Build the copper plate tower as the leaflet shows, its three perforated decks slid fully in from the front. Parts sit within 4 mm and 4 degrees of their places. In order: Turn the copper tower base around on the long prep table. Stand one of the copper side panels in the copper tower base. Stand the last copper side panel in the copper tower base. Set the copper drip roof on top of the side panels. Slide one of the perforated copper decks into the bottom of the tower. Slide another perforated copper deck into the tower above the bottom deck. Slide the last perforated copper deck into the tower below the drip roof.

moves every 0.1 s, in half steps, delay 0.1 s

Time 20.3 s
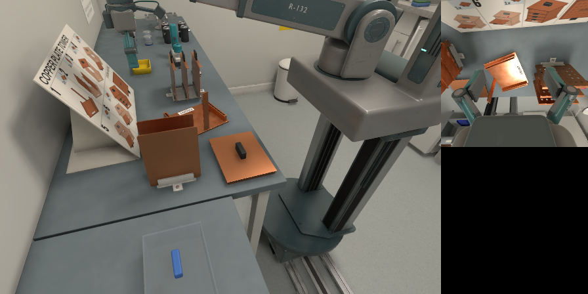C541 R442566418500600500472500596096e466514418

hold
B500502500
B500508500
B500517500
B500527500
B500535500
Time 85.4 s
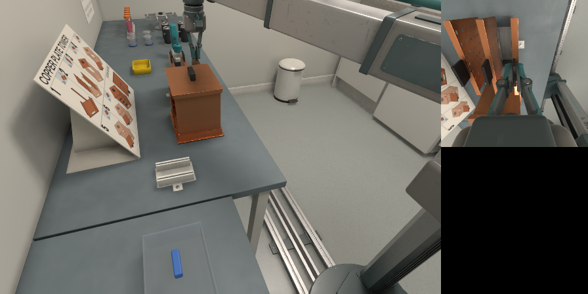C541 R480580471497600499596503528005e498525452

R527432495498500510500
R557452487494500522500
R587478479491500533500
R611508470487500542500
R620526465484500550500
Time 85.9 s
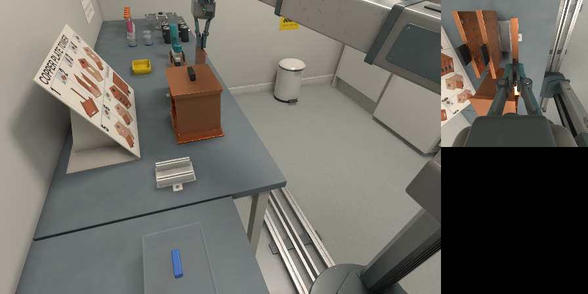C541 R490570468483598495594517528005e519518451

R616540459484500554500
R610546454483500556500
R600552449482500558500
R593554446481500560500
R586556443482500562500
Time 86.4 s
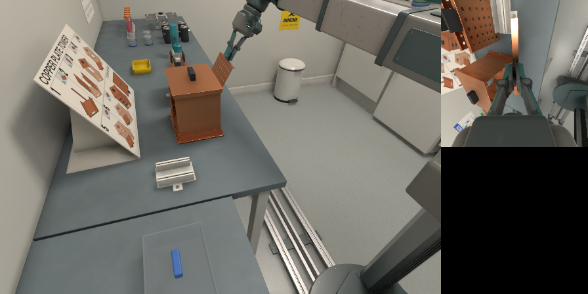C541 R515580459445582483578558523005e561537445

R580558440482500562500
R572560439482500562500
R564562437480500561500
R556562436480500563500
R551562433481500564500
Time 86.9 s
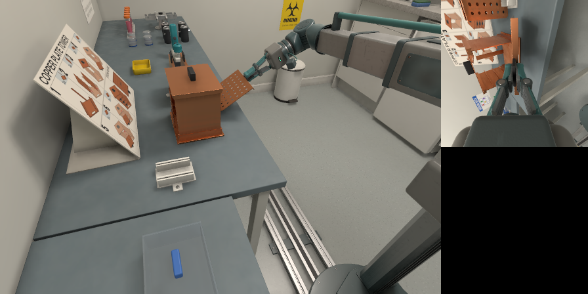C541 R531593445414545474543590512005e589567435

R540558437483500560500
R529552441485500552500
R517538455489498539500
R510526469493498525500
R505512485496500514500
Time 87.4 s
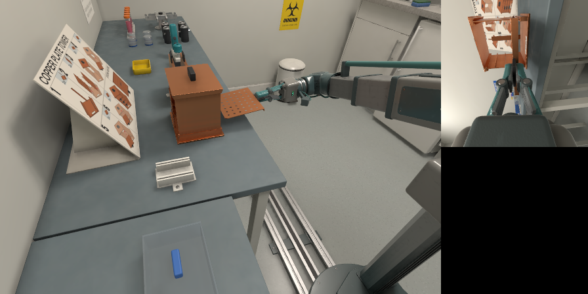C541 R538605433404505471505600501005e598594426

hold
hold
hold
R486500496499498502500
R472500489
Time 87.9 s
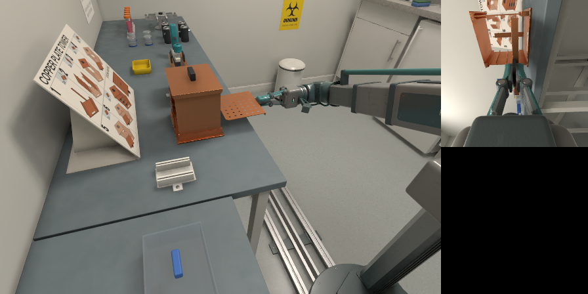C541 R539606432404501471501600500005e598595426

R458500485
R452498484
R440498481501500503500
R430498479
R421500476
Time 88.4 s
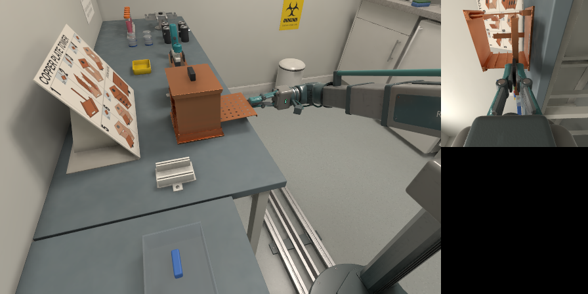C541 R528606428404501471501600501005e588596423

R419500476
R419500476
R419502476
R427504477
R437506480
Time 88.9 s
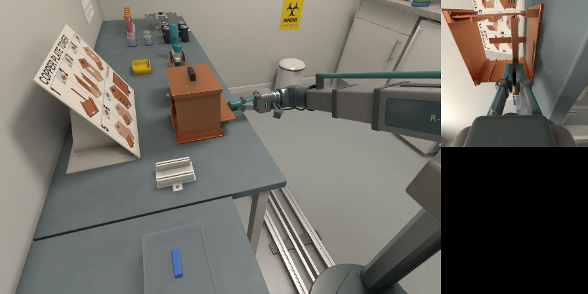C541 R511607423404501471501600501005e573596418

R454506485
R467504491
R481502493500500500500
hold
hold
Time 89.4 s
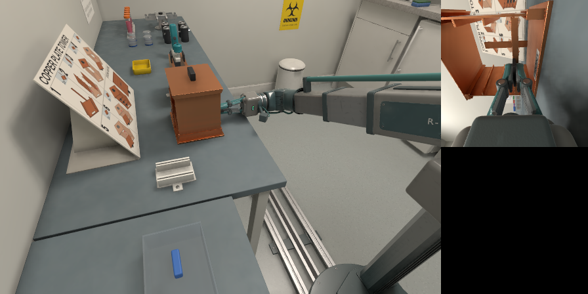C541 R502608420404500471500600500005e567598417

hold
R496500498500500500514
hold
hold
hold
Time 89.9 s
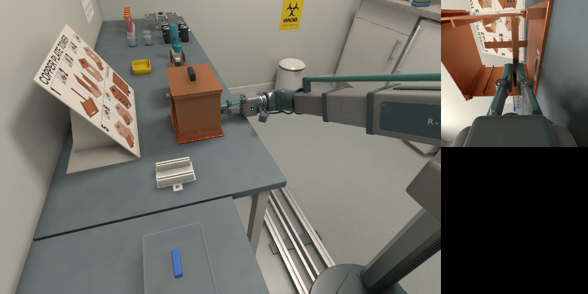C541 R502607420404500471500600500016e567597417

R504500502
R517500506
R534498511501500498500
R551492523503500495500
R556484537504500486500
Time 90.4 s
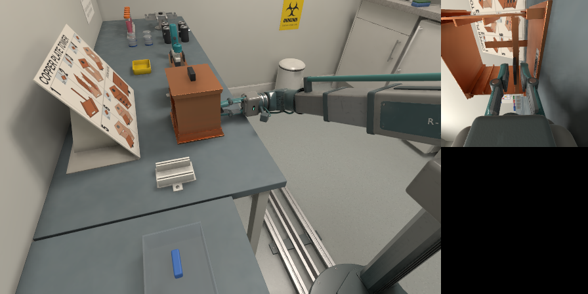C541 R505607421404500471500600500020e571597418

R534466551508500473500
R503450561511500457500
R474440572516500446500
R457438575517500440500
R448438575519500440500
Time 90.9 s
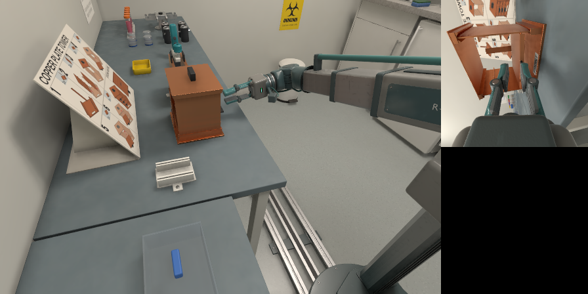C541 R508599433408528471527596508020e569573429

R443436571520502439500
R439436566520502439500
R435438565518502438500
R430440560518502438500
R428440559520500439500
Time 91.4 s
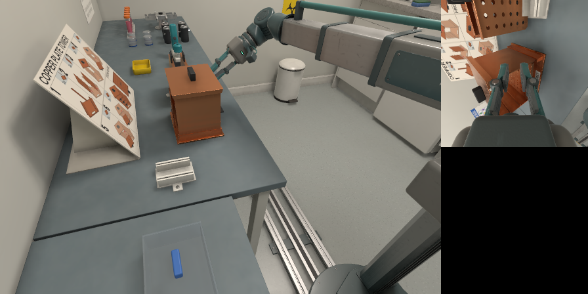C541 R495585448432570479567571520020e544541440

R426440556520500439500
R426444556520500439500
R422450554520502439500
R425458553520502439500
R430474547517502444500
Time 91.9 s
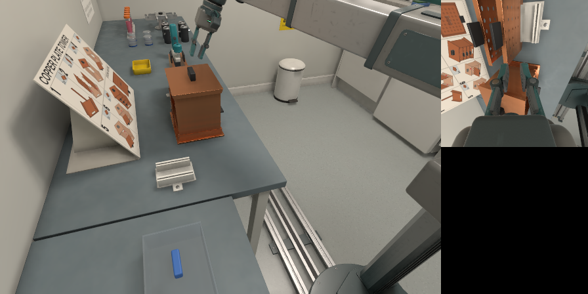C541 R479573461471595491591530527020e507519447

R442498539515500454500
R461530526509500471500
R481552513505500485500
R494556504
R498546499
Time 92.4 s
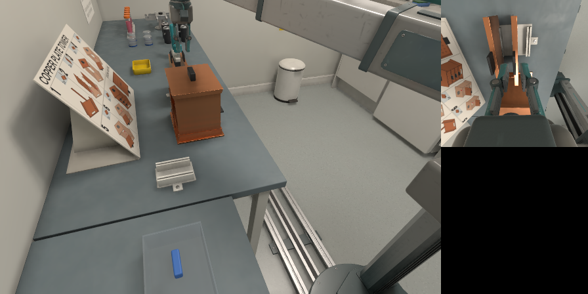C541 R469576467497600499596503528020e487522450

R498526499
hold
R500502500
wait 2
R500500500500500500480
hold
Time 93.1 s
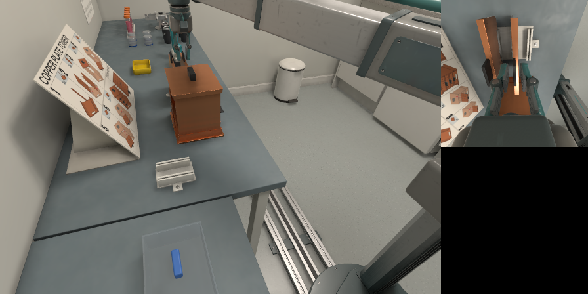C541 R469580467498600499596503528020e487525450

hold
hold
hold
hold
R500490500
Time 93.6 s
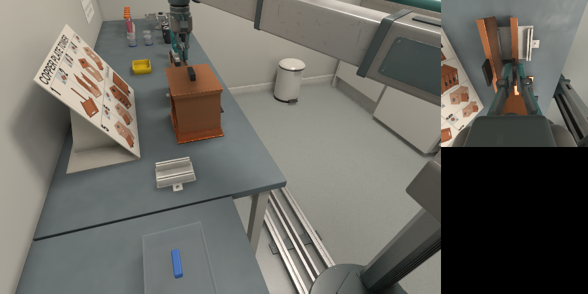C541 R469580467498600499596503528005e487525449

R500470500
R506446501499500502500
R515424500498500504500
R539426501497500512500
R574450501494500522500
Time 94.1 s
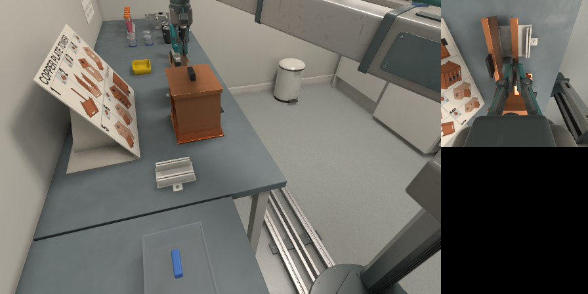C541 R470573467497600499596503528005e489519450

R612480501491500533500
R637506499488500541500
R644518494485500546500
R640526488485500551500
R634530478483500556500
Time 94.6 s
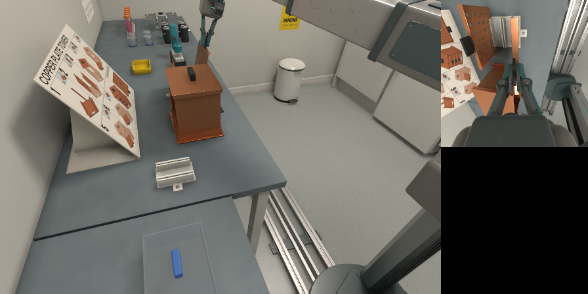C541 R492569467473596492592528527005e522517452

R623532467484500559500
R612536453482500562500
R598538442481500564500
R586542432481500566500
R578546426480500568500
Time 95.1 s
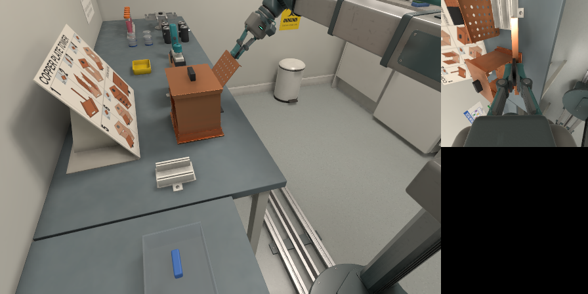C541 R521578458431569479566572519005e573541445

R570552420480498568500
R565558416480498568500
R556560416481500564500
R547558418481500560500
R532546431484500548500
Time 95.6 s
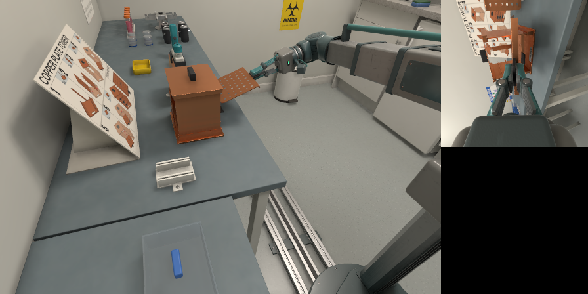C541 R535590440407523472522597507005e596574431

R520534447490500535500
R510520469494500522500
hold
R500502496
hold
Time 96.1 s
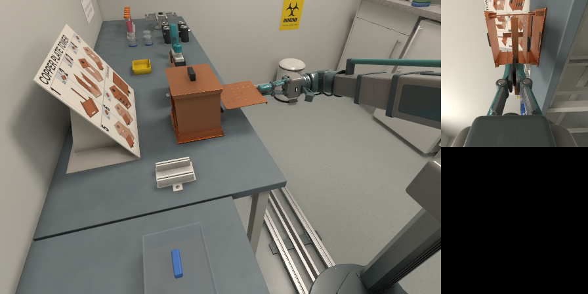C541 R539596432404501472501600501005e599587425

hold
hold
R486498496498498504500
R473496492
R458496487
R452498484
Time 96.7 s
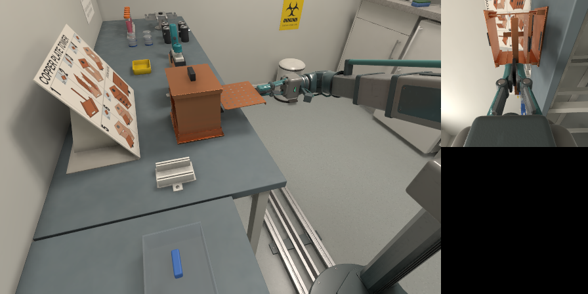C541 R536596431404501471501600500005e595587425

R440498481
R431498477
R421498475
R417500475
R417502475
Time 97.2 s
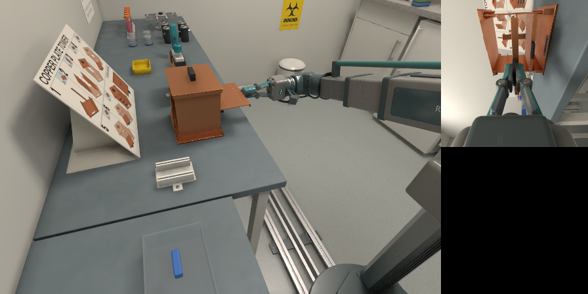C541 R522596426404501471501600500005e582587420

R419504476
R427506477
R437506480
R452506484
R467502489
